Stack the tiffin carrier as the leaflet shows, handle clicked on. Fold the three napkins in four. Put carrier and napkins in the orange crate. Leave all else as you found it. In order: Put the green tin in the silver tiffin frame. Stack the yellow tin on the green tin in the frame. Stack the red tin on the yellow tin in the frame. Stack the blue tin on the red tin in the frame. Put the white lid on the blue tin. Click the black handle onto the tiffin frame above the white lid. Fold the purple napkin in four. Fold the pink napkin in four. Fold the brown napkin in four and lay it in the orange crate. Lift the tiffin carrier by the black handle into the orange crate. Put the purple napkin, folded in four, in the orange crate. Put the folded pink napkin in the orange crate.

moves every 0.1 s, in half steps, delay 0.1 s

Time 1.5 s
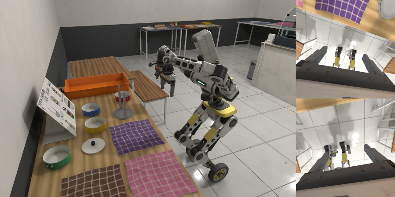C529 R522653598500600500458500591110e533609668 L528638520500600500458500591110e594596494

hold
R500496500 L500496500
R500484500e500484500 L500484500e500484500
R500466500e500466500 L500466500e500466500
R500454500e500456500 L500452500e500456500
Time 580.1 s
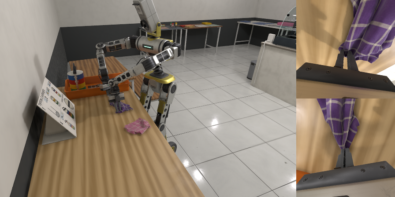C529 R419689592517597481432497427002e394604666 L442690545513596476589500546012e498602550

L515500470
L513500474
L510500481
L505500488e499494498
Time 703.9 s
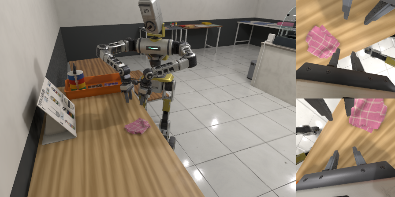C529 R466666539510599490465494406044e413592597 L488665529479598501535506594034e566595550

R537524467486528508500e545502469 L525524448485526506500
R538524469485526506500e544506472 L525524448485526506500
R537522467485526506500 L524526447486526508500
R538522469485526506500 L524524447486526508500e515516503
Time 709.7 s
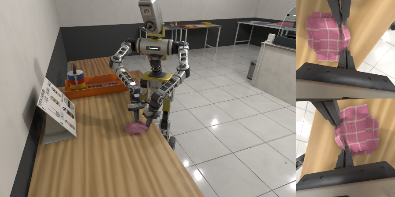C529 R479691514507594466436478426003e437610586 L496691501473596497579524556002e557615553

R499484498504494500500 L496484493504476500500
R499478498503492498500 L496480493506472499500e494482497
R498476497503492498500 L496474493505470497500
R497472495505494497500 L493470492505472497500
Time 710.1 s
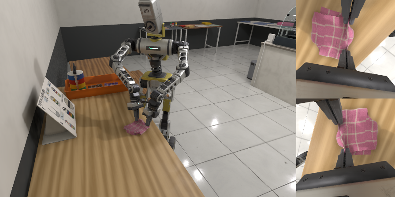C529 R479689514508595469439480423003e437609586 L496689500474597496571522567002e556612553

R493468492506496499500 L493468492508480498500
R491462492506498499500 L491464489508488498500
R487456489507498496500 L488456486508494498500
R484452488507500496500 L486450487508500498500
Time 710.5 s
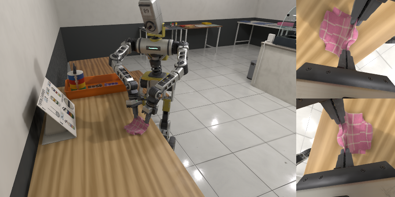C529 R478681512511596473442485420003e436606586 L494681498477597497558516580002e552609552

R484446488507500496500 L486446487508502498500
R490444490508500498500 L490446490508500498500
R493448495506498499500 L494446497506498499500
R497450502503496498500e493468500 L498448504503498498500
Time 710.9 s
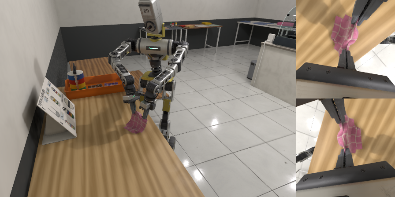C529 R475670510514597478442490419003e436602585 L492670495479598503558510581002e540605555

R495450507502496499500 L500450507502496499500
R493450511502496499500 L495452512502494499500
R493456511502496499500 L495456515
R493464511502496499500 L496464514502496499500
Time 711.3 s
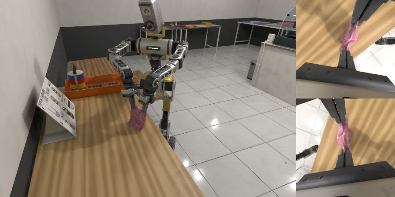C529 R474659511515597481444492418003e433595586 L491659497479598504555508583002e544599553

R493474508 L497474511
R495482507502498499500 L498482508e510484497
R498490504 L499490505e505488497
Le504494500
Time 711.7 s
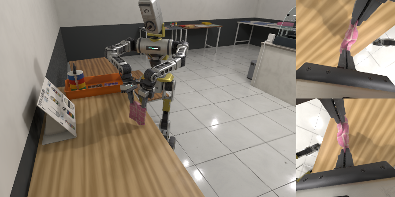C529 R472653513516597482445493416003e430592587 L490653499480598504554507584002e548595551

hold
hold
hold
hold
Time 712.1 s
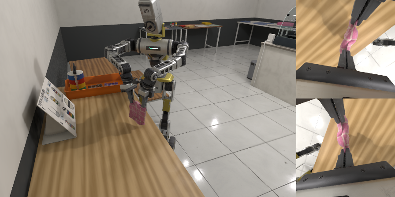C529 R472653513516597482446494416003e430592587 L490653500480598505554507584002e549594551

hold
hold
hold
hold
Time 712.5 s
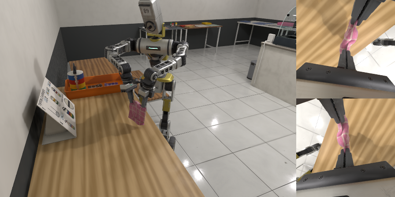C529 R472653513516597482446494416003e430592587 L490653500480598505554507584002e549594551

hold
hold
hold
hold
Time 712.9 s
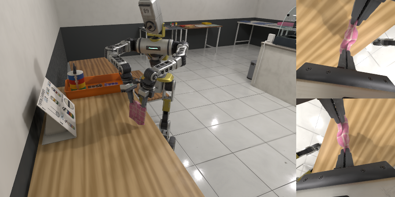C529 R472653513516597482446494416003e430592587 L490653500480598505554507584002e549594551

hold
hold
hold
hold
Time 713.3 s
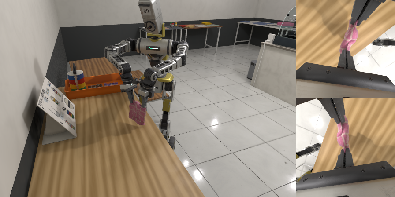C529 R472653513516597482446494416003e430592587 L490653500480598505554507584002e549594551

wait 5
R497496506500496500500 L497496506500496500500
R492492514498494501500 L496490516500492500500
R488486523498490501500 L493486527500490500500
R485482530500488500500 L492482537500488500500
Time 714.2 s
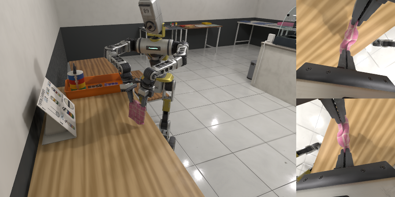C529 R471652514516597482447493415003e428592588 L489652501479598504552508585002e551593551

R480478537502484499500 L488478546500484500500
R477474544500482500500 L485474555500482500500
R476472546500480500500e454480532 L484472560500482500500
R476472546500480500500e458476531 L482472561500480500500
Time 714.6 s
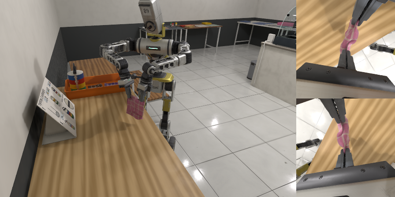C529 R468648521518597483456493411003e419589593 L487648509479598502544508590002e558589550

R476474546500480500500e459482533 L483472558500480500500
R476474546501480502500 L483472558500480500500e508470502
R478472545500480500500 L481472559500480500500e505466504
R478472545500480500500 L481472559500480500500
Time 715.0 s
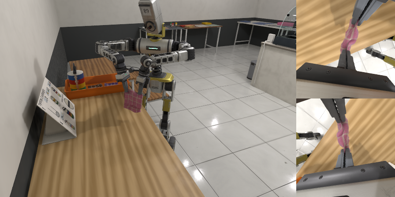C529 R462642532520597485471492405003e411585600 L483641523479598497529509595002e562584550

R478474545500480500500 L481472559502480499500
R478472543500482500500 L481472559502482499500
R481476539500484500500 L484476553500484500500
R484480532500486500500 L486480543500486500500
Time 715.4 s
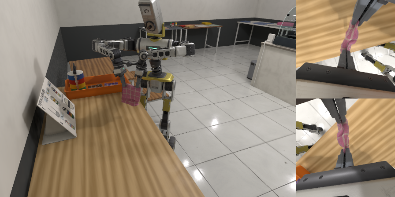C529 R457636541522597488484491402003e403583607 L479635536480598495515508599002e561578551

R488486523500488500500 L490486531500490500500
R493490516500492500500 L491490521500492500500
R496496509 L497494511
hold
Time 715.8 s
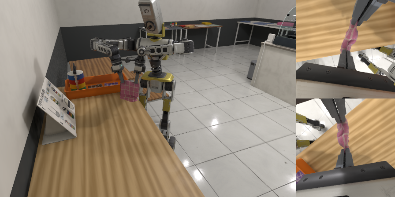C529 R455632547523597489493491401003e400582611 L477632543480598492507509599002e559574552

R500500500
hold
hold
B500500497
B500500491
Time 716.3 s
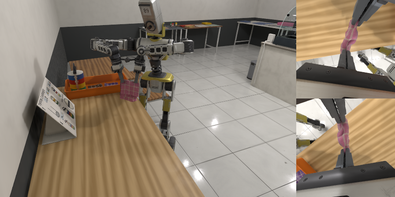C529 R454632547523597490493491401003e400582612 L476632544480598492506509599002e559574552

B500500483
B500500474
R498500501 L498500501 B500500465
B500500456
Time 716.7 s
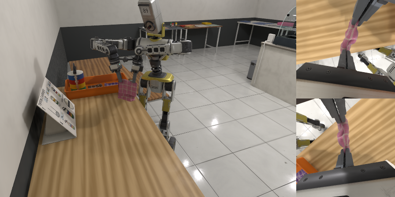C529 R450632550523597489488491401003e398582617 L472632546480598493511509599002e555574550

R498500501 L497500502 B500500449
R498500501 B500500442
B500500436
B500500430
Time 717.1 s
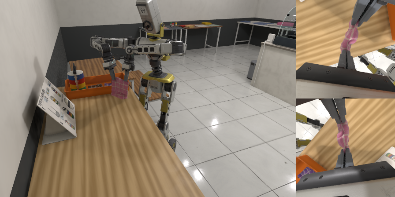C529 R435632561521597485474491404003e394582635 L456632553479598497525509596002e539574546

B500500426
B500500422
B500500419
R499500503 B500500417
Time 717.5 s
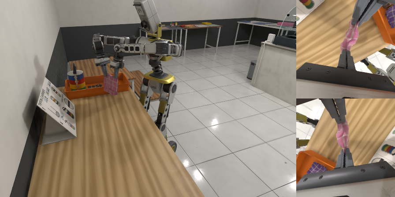C529 R417632580517597481454491412003e393582661 L436632569479598501545509589002e515574543

B500500416
B500500416
B500500418
L500500500 B500500420
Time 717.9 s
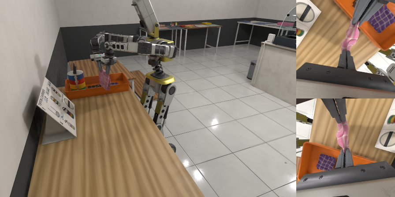C529 R403632607512597477434491426003e399583692 L418632591480598506566509575002e488574547

B500500423
B500500426
B500500431
R499500498 B500500437
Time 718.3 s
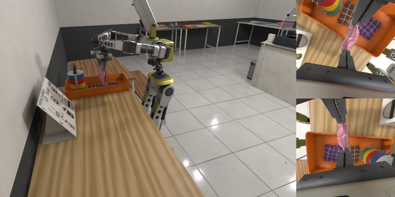C529 R395632634507597475418491443003e411583717 L406632615482598511581509558002e465574556

B500500443
R501500497 B500500450
B500500458
B500500466
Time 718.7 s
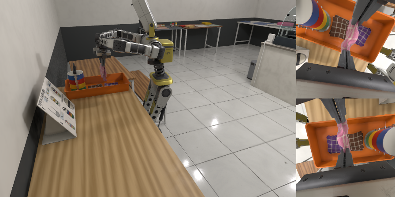C529 R394632655502597475410491458003e424583734 L402632634484598514590509543002e449574566

L501500497 B500500475
B500500484
R501500497 B500500493
L499500498
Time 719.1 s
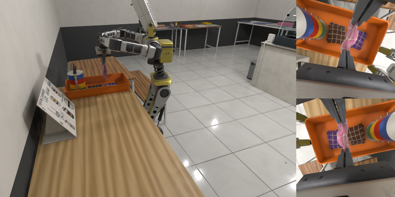C529 R395632664500597474407491465003e431583741 L401632643485598515593509536002e442574571

R499500498
hold
hold
hold
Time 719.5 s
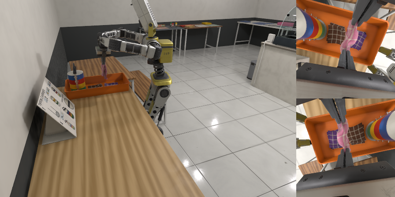C529 R395632665500597475407491466003e431582741 L401632643485598515593509535002e442574571

hold
hold
hold
R500506500 L500506500
R502512499499500503500 L502512499499500503500
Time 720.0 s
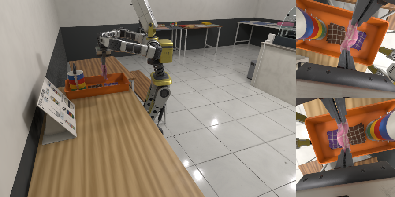C529 R395632665500597475407491466003e431583741 L401632643485598515593509535002e442574571

R503520498 L502520496
R502524496498502504500 L502524496499500503500
R502532496498502504500 L502532496499502505500
R503538498497500506500 L503538498497502506500
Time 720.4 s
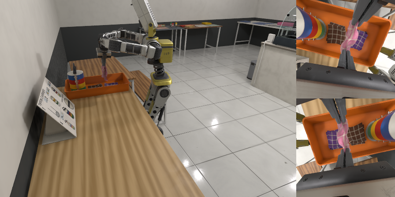C529 R395636664498596474407489466003e431584742 L401635643483598515593511535002e442576570

R502540499498500508500 L502540499497500506500
R499542498496500509500 L500542500496500509500
R499540498496500509500 L500542500496500509500
R500540500496500509500 L500540500496500509500e497506506
